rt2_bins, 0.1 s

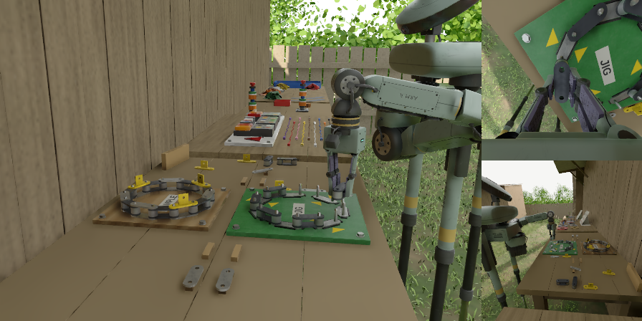R 467 327 93, -1 0 -100, 82 -57 0, 23. Base. Camera 705 1310 412, 0 -97 -25, -100 0 0

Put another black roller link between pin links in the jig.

0 128 128 125 128 128 128 223 128 128 128
